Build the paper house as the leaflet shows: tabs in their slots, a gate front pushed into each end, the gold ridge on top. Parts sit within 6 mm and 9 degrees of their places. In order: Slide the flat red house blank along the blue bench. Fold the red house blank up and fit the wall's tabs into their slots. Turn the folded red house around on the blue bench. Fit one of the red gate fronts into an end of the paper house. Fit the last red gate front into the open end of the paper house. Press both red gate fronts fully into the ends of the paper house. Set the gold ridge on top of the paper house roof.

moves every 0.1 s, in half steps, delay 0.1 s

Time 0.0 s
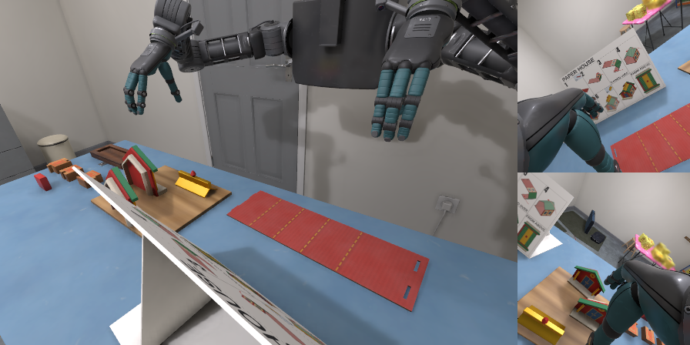C529 R435538413501600500443500418096t515488623i521606624m504606625r487607622e431520517 L549531347500600500557500582096t515512623i521394624m504394625r487393622e641528381

hold
R500494500 L500494500
R500480500e500482500 L500480500e500482500
R500462500e500464500 L500464500e500464500
R500454498e500454500 L500454500e500454500
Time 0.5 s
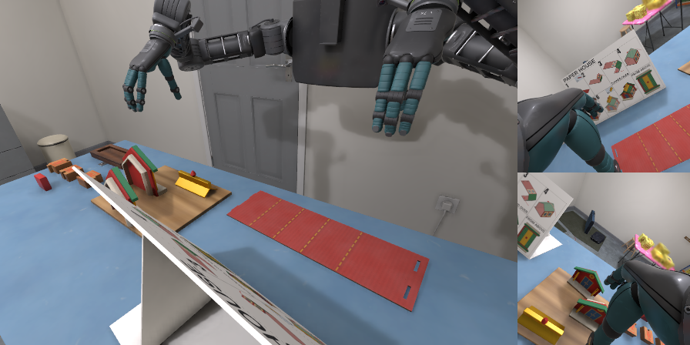C529 R435534413501600500443500418096t515488623i521606624m504606625r487607622e431517517 L549527347500600500557501582096t515512623i521394624m504394625r487393622e641524381

R500460500e500458500 L500460500e500458500
R500470500e500466502 L500470500e502466502
Le502482502
hold
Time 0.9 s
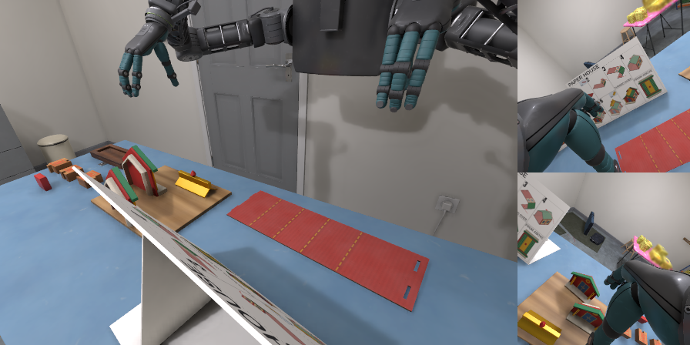C529 R434527413501600500443500418096t515488623i521606624m504606625r487607622e431510518 L549521347500600500557500582096t515512623i521394624m504394625r487393622e641517382

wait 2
R500498500
hold
Li499500500m500508500r500502501
Li497500500m500530494r500525500
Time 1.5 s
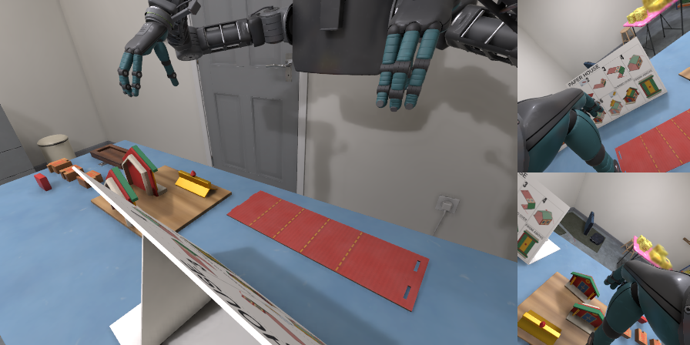C529 R435528413501600500443500418096t515488623i521606624m504606625r487607622e431510518 L549521347500600500557500582096t515512623i521394624m504394625r487393622e641517381

Li495500500m501553474r501555484
Li495500500m502552453r502560458
Lm502531457r503540446
Lm501510474r502512463
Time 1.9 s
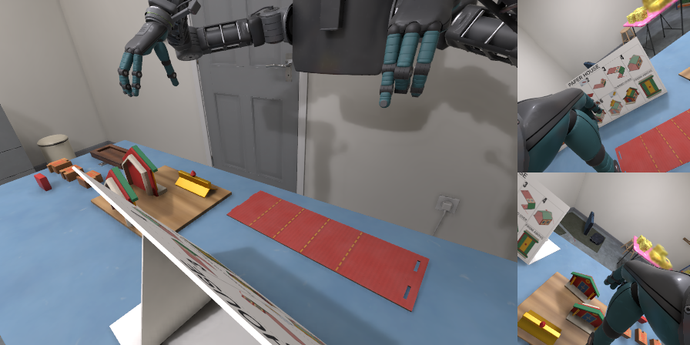C529 R435528413501600500443500418096t515488623i521606624m504606625r487607622e431510518 L549521347500600500557500582073t515512623i516395624m505452590r489454595e641517381

Lr501502483
Lr500500495
hold
hold
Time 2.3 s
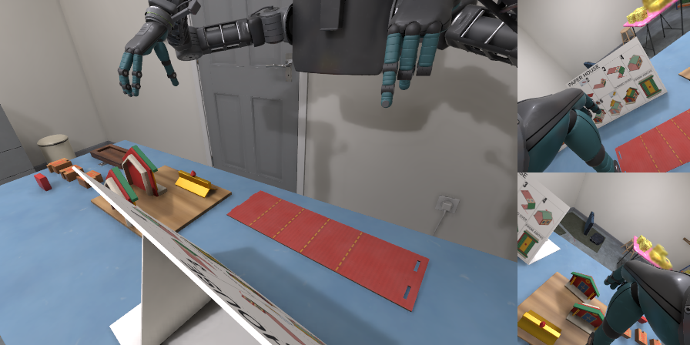C529 R435528413501600500443500418096t515488623i521606624m504606625r487607622e431510518 L549521347500600500557500582072t515512623i515395624m506456575r490460567e641517381

R502500500
R506502498498500496500
R511504493495500490500
R519506490495500486500
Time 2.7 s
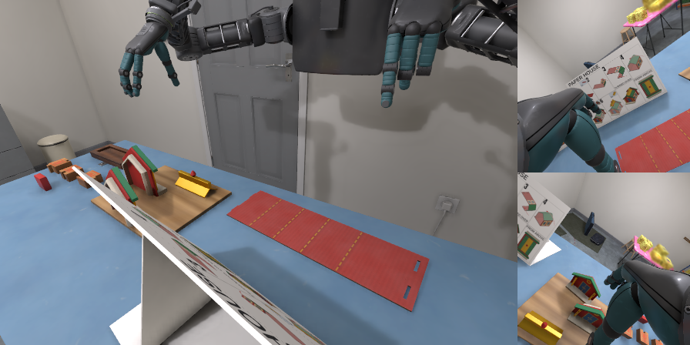C529 R436528412504600498443501418096t515488623i521606624m504606625r487607622e431510518 L549521347500600500557500582072t515512623i515395624m506456575r490460566e641517381

R527508486492500481500e500502500
R535508483488500475500e500502502
R543508480487502467500e500506504
R551506480487504461500e500508506
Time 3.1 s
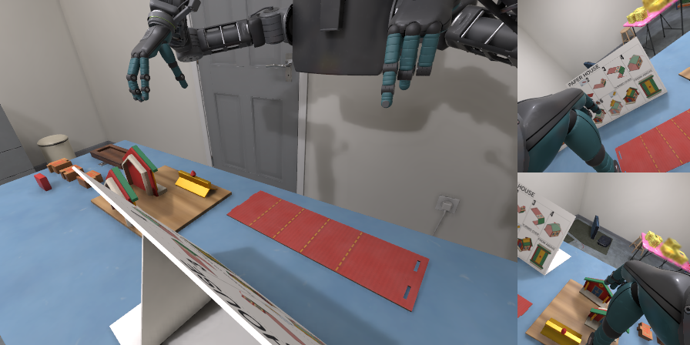C529 R444530409522597491443506418096t515488623i521606624m504606625r487607622e431511518 L549521347500600500557500582072t515512623i515395624m506456575r490460566e641517381

R556502475484506455500e500508506
R560498475484506447500e501510508
R564492477483508441500e501512510
R564482477484512433500e501514512
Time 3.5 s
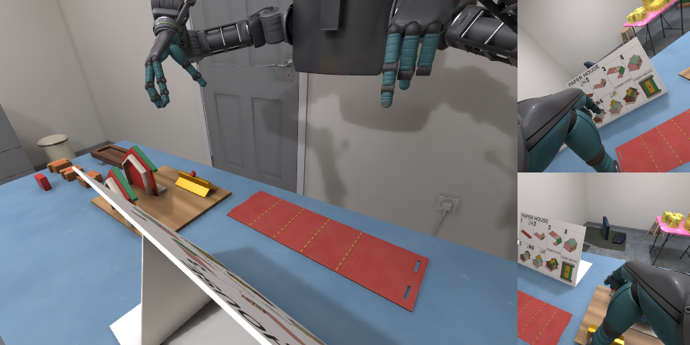C529 R458528403555581479443518420096t515488623i521606624m504606625r487607622e431513519 L549521347500600500557500582072t515512623i515395624m506456575r490460566e641517381

R562470475486516427500e503516508
R556460475487518421500e503518510
R548452476489520413500e503516510
R534444477492524406500e503516510
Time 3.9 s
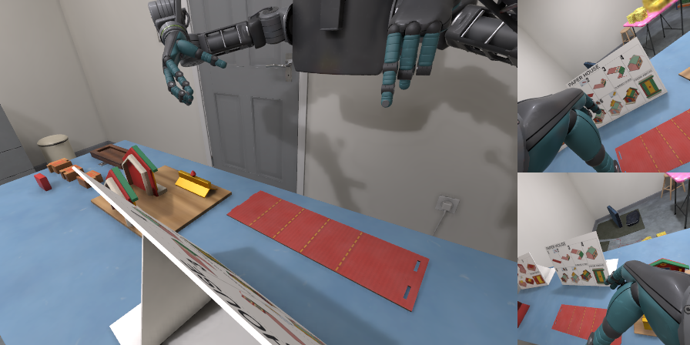C529 R471519397586537465451542424096t515488623i521606624m504606625r487607622e432517521 L549521347500600500557500582072t515512623i515395624m506456575r490460566e641517381

R516438477496526402500e503516512
R496434476499528396500e503518512
R474438476503530389500e503518514
R454442478506532383500e505520514
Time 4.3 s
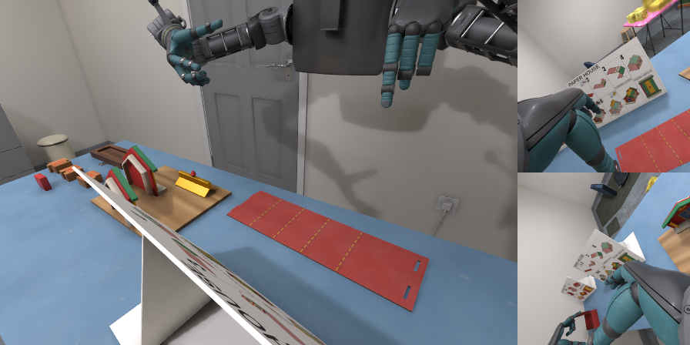C529 R471502392579471446480570432096t515488623i521606624m504606625r487607622e432520523 L549521347500600500557500582072t515512623i515395624m506456575r490460566e641517381

R440452481512530377500e505518512
R441462487516522376500e505518510 L500500500
R445474492518514378500e505518508
R451484494518510380500e506520505
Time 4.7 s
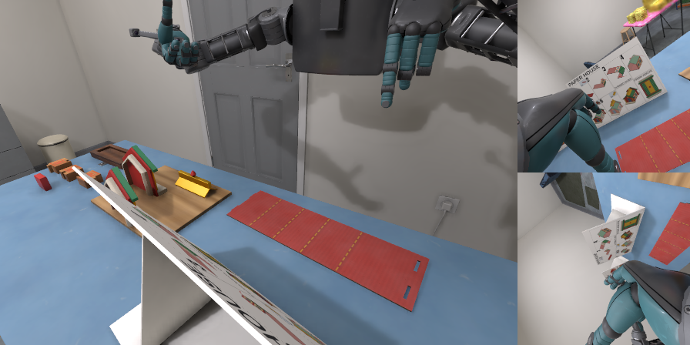C529 R456492388520431430536571440096t515488623i521606624m504606625r487607622e433524525 L549521347500600500557500582072t515512623i515395624m506456575r490460566e641517381

R452498496518506380500e506520503
R454508498518504380500e506520505
R456520500516502380500e506518505
R460530501514502378500e506518505
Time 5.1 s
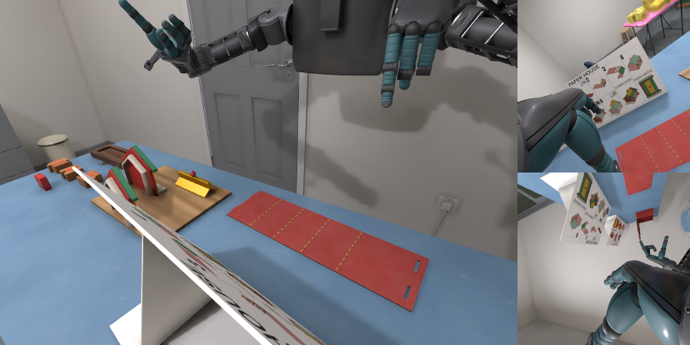C529 R444495387462450422579526445096t515488623i521606624m504606625r487607622e435527526 L549521347500600500557500582072t515512623i515395624m506456575r490460566e641517381

R464542503514502376500e506518505
R472548504514502378500
R481554508512502383500
R489558509511504385500e508516505
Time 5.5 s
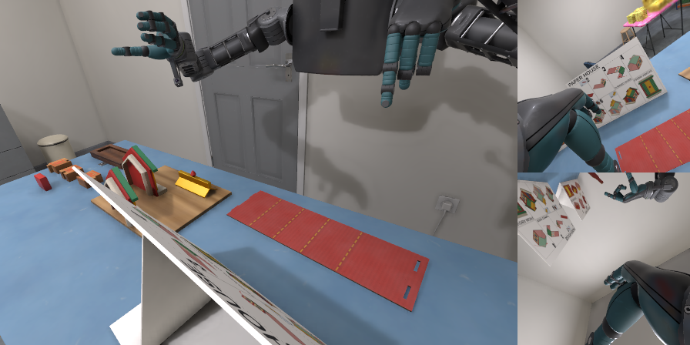C529 R436507388440506421571460443096t515488623i521606624m504606625r487607622e436531527 L549521347500600500557500582072t515512623i515395624m506456575r490460566e641517381

R497560510511506387500e506512505
R503558512511508389500e506512505
R507558513509510393500e506516505
R513556515510512397500e506514505
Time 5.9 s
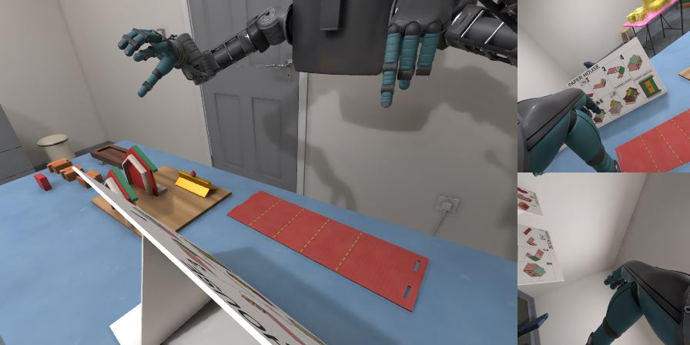C529 R438522391461555426518426435096t515488623i521606624m504606625r487607622e438534529 L549521347500600500557500582072t515512623i515395624m506456575r490460566e641517381

R517554517510514403500e506514505
R521550516510516407500e506512505
R524548518511516413500e506512505
R526542518511518419500e506512505
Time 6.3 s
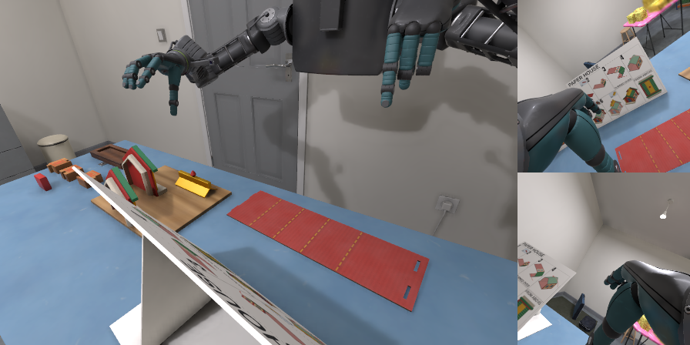C529 R443533395500575434461439431096t515488623i521606624m504606625r487607622e439537530 L549521347500600500557500582072t515512623i515395624m506456575r490460566e641517381

R526540520512518425500e506510505
R526534520512518429500e504508506
R524534520513518437500e504506506
R524530518511518443500e504506506
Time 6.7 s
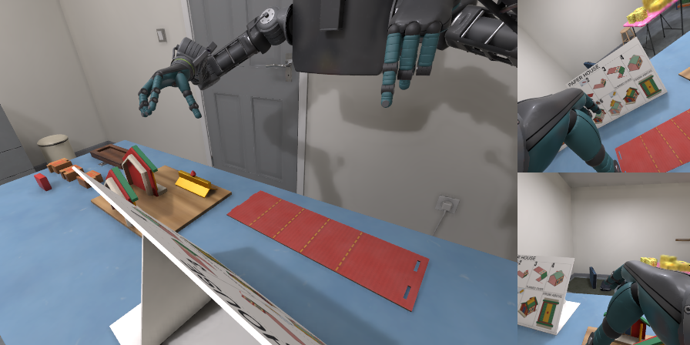C529 R450541399530573438428475435096t515488623i521606624m504606625r487607622e440539531 L549521347500600500557500582072t515512623i515395624m506456575r490460566e641517381

R521526516512518449500e504506504
R519522516512516455500e502506506
R519518514511512461500
R515516513509510467500
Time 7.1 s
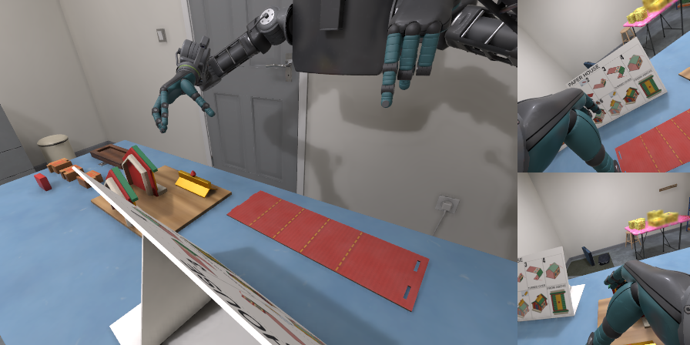C529 R455546403547564440418507443096t515488623i521606624m504606625r487607622e441541532 L549521347500600500557500582072t515512623i515395624m506456575r490460566e641517381

R513514511510510473500
R511510509508508479500
R509508507505506486500
R504506506503504490500
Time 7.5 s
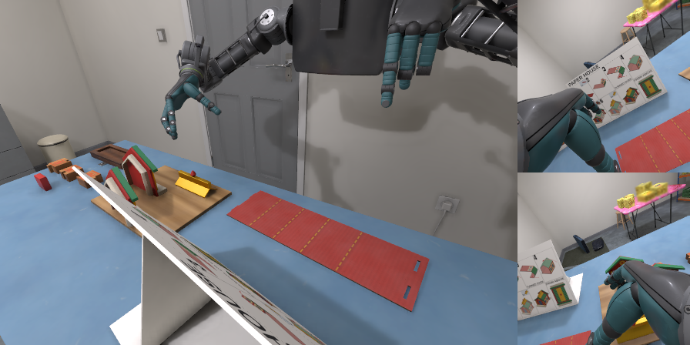C529 R458548405553560440417523449096t515488623i521606624m504606625r487607622e442542533 L549521347500600500557500582072t515512623i515395624m506456575r490460566e641517381

hold
R500500500
hold
hold
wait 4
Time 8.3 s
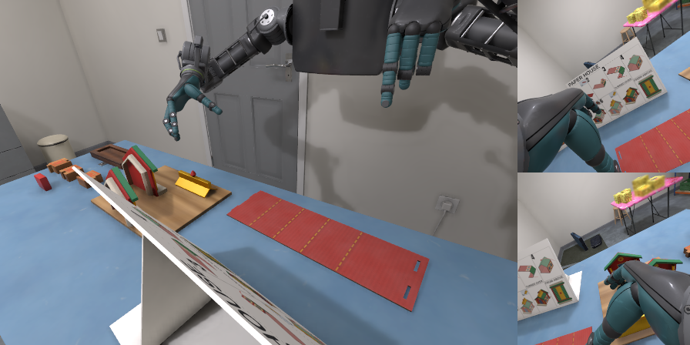C529 R458548405554559440417525450096t515488623i521606624m504606625r487607622e442542533 L549521347500600500557500582072t515512623i515395624m506456575r490460566e641517381

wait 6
R530522518497506486500t500504501i500496501m500495500r500495500e508508525 L481508510502510498500t500496502i500508502
R557544537494510472500t500512501i500488501m500488500r500488500e520520552 L462518521502520498500
R570550546491512467500t500511501i500487501m500488500r500488500e527526562 L452524528502524498500t500495501
R564540543491514467500t500513500i500488500m500488500r500488500 L454524526502524498500
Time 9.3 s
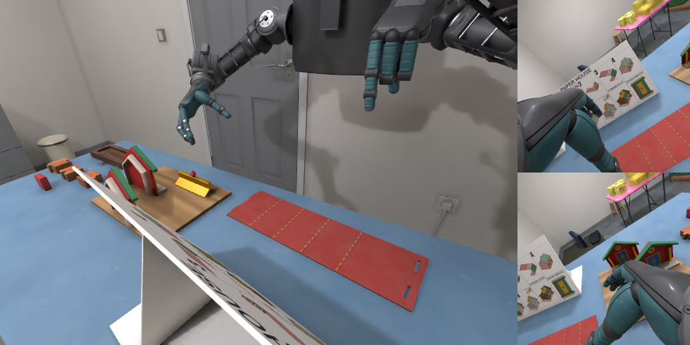C529 R468555411558548434419536454083t515498624i521595626m504596625r488596622e445546541 L542524351501600501566499575064t515509624i515402626m506456575r490460566e637519380

R553532536491516467500t500512500i500489500m500488500r500488500 L454522522502524496500t500490503i500509502m500500498r500500498
R543530535493516466500t500512500i500489500m500488500r500488500 L452522524502524496500t500497501i500500499m500500499r500500499
R531532534495518466500t500513500i500489500m500488500r500488500 L452522526502522498500t500491502i500510501m500500499r500500499
R519536533497520468500t500505500i500499500m500499500r500495500 L452524526504522498500t500480502i501521500m500500497r500500497
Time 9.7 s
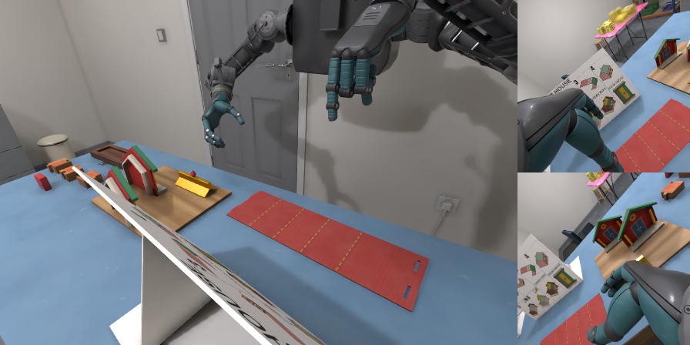C529 R477561418559530425424553462055t515512624i521581626m504582625r488582622e453551552 L532529356504600502578496563055t515502626i515407626m506456574r490460565e629522379

R508542529500520470500t501519497i500491499m500495499r500495500 L454522524504524498500t500502498i500496499m500500501r500500501
R502546528502522472500t500502500i500496500m500496500r500497500 L454522524502524498500
R500546526502524472500t500501500e541518537 L454522524502524498500t500514497
R502542524500524472500t500503500i500496500m500499500 L454522524502524496500
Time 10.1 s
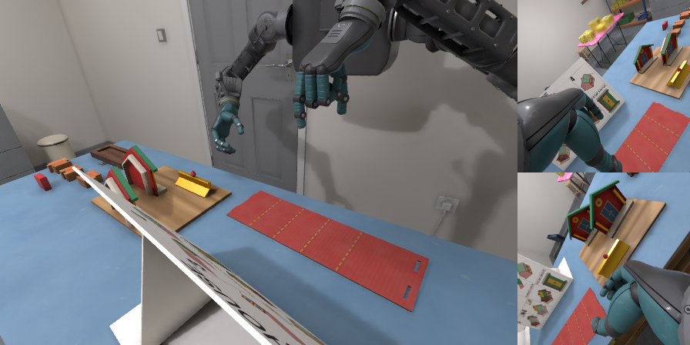C529 R478569424551518416432569474041t515520624i521576625m504577625r488577622e462555560 L522533361507600503587493548057t515502624i515404625m506456574r490460566e621524378

R502538522498522472500t500498500i500501500m500499500r500499500 L452522524502524496500i500498500
R504536522498524470500i500501500 L452522524502524498500
R504534522500524470500i500502500 L454522526502522498500
R504530520500524472500 L454522526502522498500
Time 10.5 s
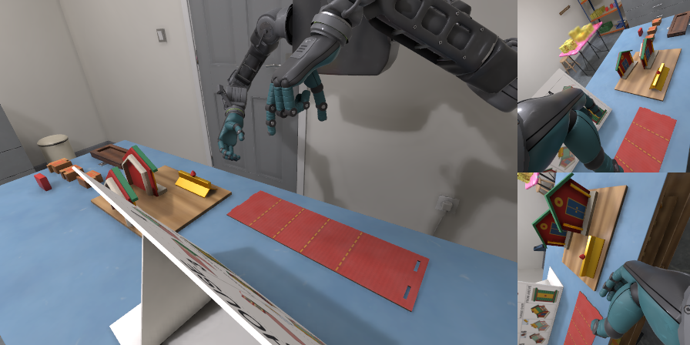C529 R478577429538508408445582484042t515519624i521576625m504576625r488576622e473560566 L512538366510599503594490532060t515505624i515402625m506456575r490460566e612526379

R502530520498524474500e578528520 L454522524502514498500
R502530520498526474500e598532518 L456522522500506500500
R502530522498526472500e607530513 L465518519
R502530522498526472500e611524507 L473514516
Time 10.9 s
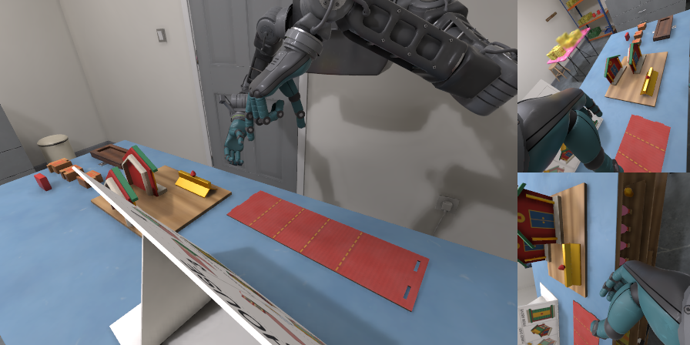C529 R478583433521500402460591492043t515518624i521576625m504576625r488576622e492566570 L503542371511599503596489526060t515505624i515402625m506456575r490460566e604527380

R500530524498526474500e615518503 L485508507500500500500
R502530524498526476500e612512499
R502530526498528476500
R502532526500528474500
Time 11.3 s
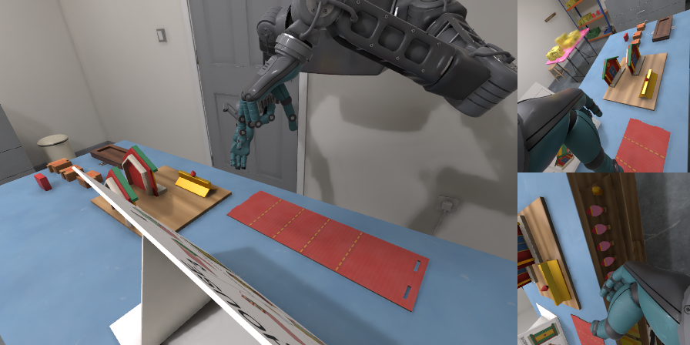C529 R477589438502497400476597496043t515518624i521576625m504576625r488576622e515568570 L501544372511599503596489526060t515505624i515402625m506456575r490460566e603528380

R500532528500528474500
R500532528500528476500
R504534530500528478500
R506532528500526478500
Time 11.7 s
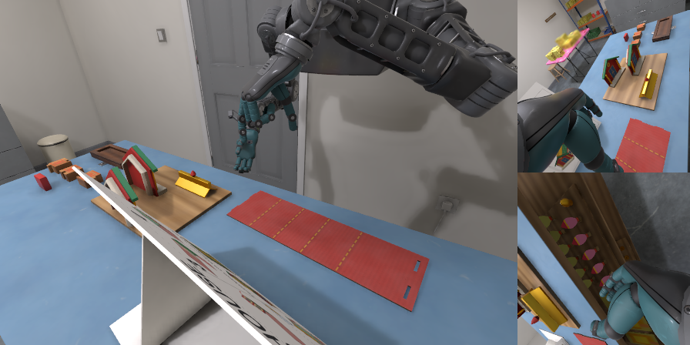C529 R477596444481498402494600500043t515518624i521576625m504576625r488576622e531566570 L501543372511599503596489526060t515505624i515402625m506456575r490460566e603528380

R503520518501516486500
hold
hold
hold
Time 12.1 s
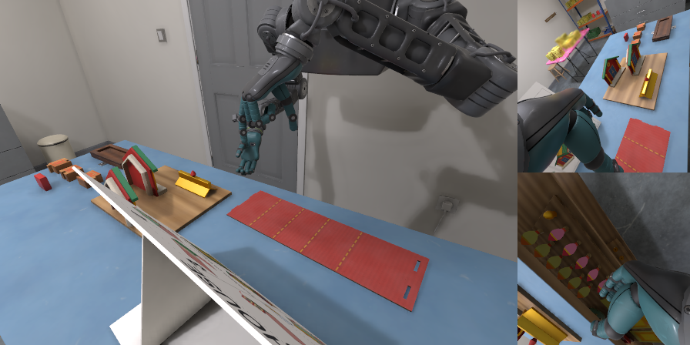C529 R477598446474500403500600500043t515518624i521576625m504576625r488576622e536565569 L501543371511599503596489526060t515505624i515402625m506456575r490460566e603528380

B500501500
B500508500
B500521500
B499537499
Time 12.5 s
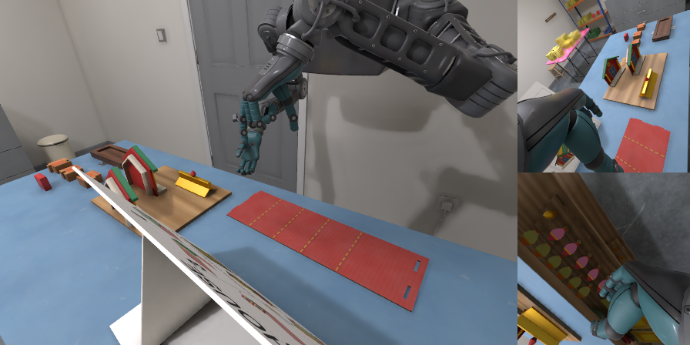C529 R479598445474500403500600500043t515518624i521576625m504576625r488576622e539565567 L503544370511599503596489525060t515505624i515402625m506456575r490460566e606528378

B499550499
B499557499
B499559500
R498500502500502500500 B499557500
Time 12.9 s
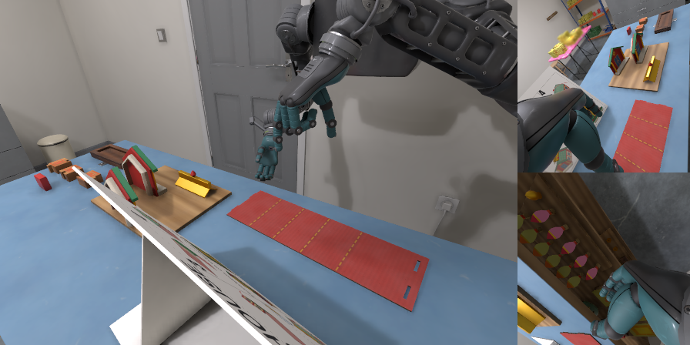C529 R499598432474500403500600500043t515518624i521576625m504576625r488576622e558565554 L523543357511599503596489525060t515505624i515402625m506456575r490460566e624528365

R498500502 B499550499
B499538499
B499523500
hold
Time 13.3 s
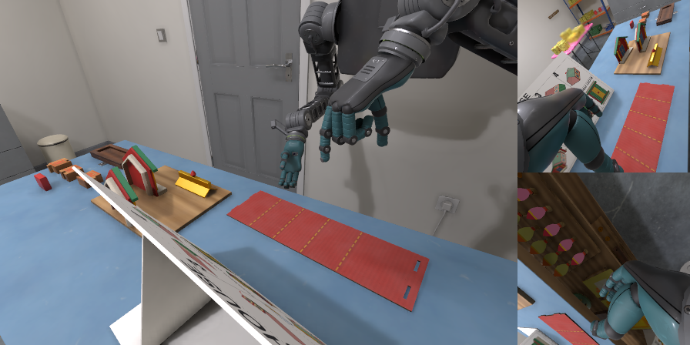C529 R514598422473500404500600500043t515518624i521576625m504576625r488576622e573565544 L538543347511599503596489525060t515505624i515402625m506456575r490460566e639528356

hold
hold
hold
hold
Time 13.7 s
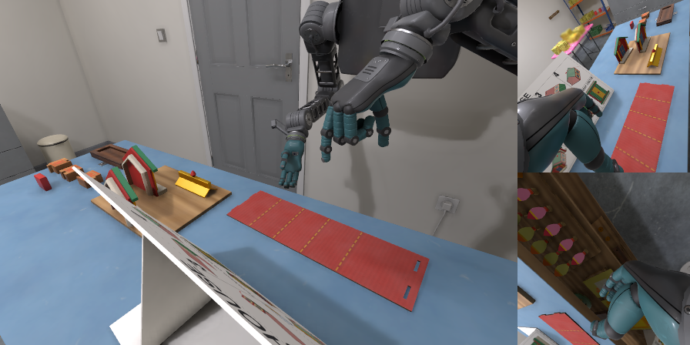C529 R512598423473500404500600500043t515518624i521576625m504576625r488576622e573565544 L537543348511599503596489525060t515505624i515402625m506456575r490460566e638528356

hold
hold
L500538500
L502576498
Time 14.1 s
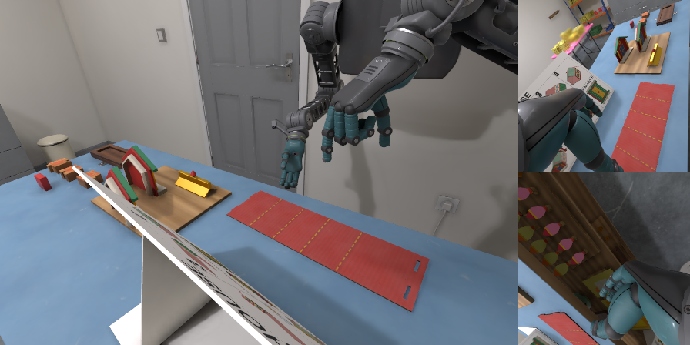C529 R512598423473500404500600500043t515518624i521576625m504576625r488576622e573565544 L537546347511599503596489525060t515505624i515402625m506456575r490460566e639529356

L502596498
L500594500
L500594498
L502594498
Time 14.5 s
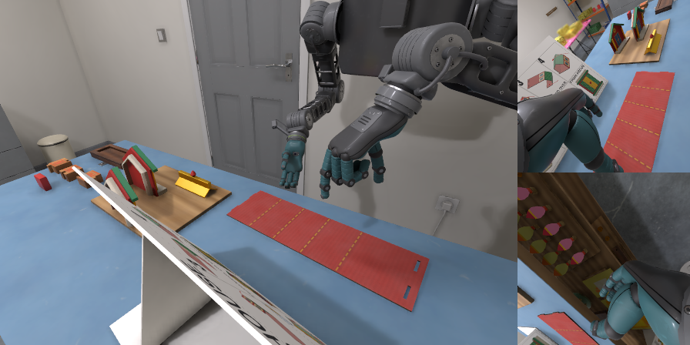C529 R512598423473500404500600500043t515518624i521576625m504576625r488576622e573565544 L537566347511599503596489525060t515505624i515402625m506456575r490460566e643537359

L502592498
L502590498
L500576498
L500558498
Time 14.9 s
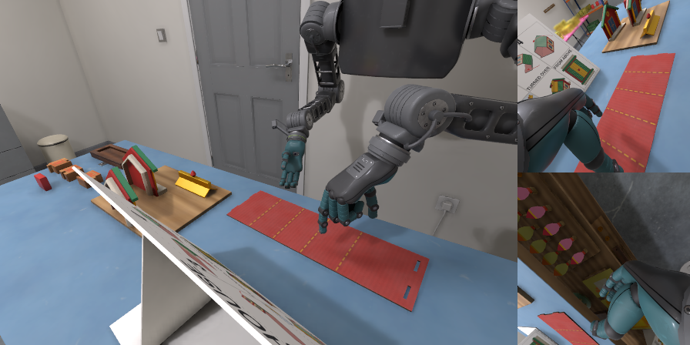C529 R513598423473500404500600500043t515518624i521576625m504576625r488576622e573565544 L537585346511599503596488525060t515505624i515402625m506456575r490460566e644544363

L500532500
hold
L500500500
hold
L500502500
L498512500
